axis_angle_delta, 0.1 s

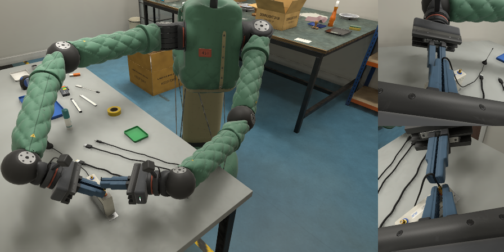R 937 -445 91, -8 81 -58, 99 10 1, 7. L 936 -426 123, -10 -99 -5, -99 10 0, 2. Camera 1477 -250 689, -82 8 -57, 8 100 2

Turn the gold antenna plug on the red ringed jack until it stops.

right position: -0.4 -0.1 0.1; rotation: 0.01 0.02 -1.00 21.4; gripper: 0.0
left position: 0.0 0.0 0.0; rotation: 0.41 0.49 -0.77 0.1; gripper: 0.3
